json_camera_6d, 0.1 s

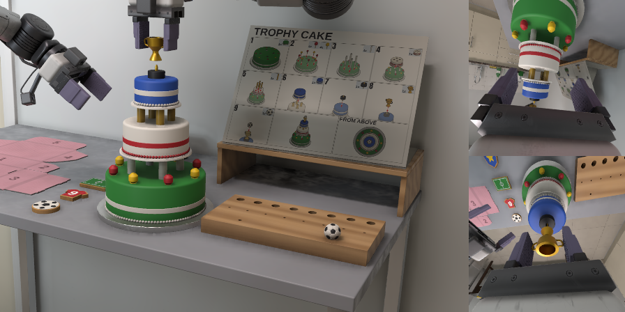R -151 -219 1224, -3 96 26, 92 13 -37, 51. L -293 -126 1300, 73 69 1, 22 -25 94, 94. Base. Camera 465, 4 -96 -26
{"right": {"position": [-0.151, -0.219, 1.224], "rotation": [0.390, -0.229, 0.892, 0.920, 0.132, -0.369], "gripper": 0.051}, "left": {"position": [-0.293, -0.126, 1.300], "rotation": [-0.650, 0.681, 0.336, 0.221, -0.254, 0.942], "gripper": 0.094}, "base": [0.000, 0.000, 0.000]}

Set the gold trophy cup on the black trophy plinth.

{"right": {"position": [-0.151, -0.215, 1.227], "rotation": [0.390, -0.229, 0.892, 0.920, 0.132, -0.369], "gripper": 0.048}, "left": {"position": [-0.294, -0.126, 1.300], "rotation": [-0.650, 0.681, 0.336, 0.221, -0.254, 0.942], "gripper": 0.094}, "base": [0.000, 0.000, 0.000]}
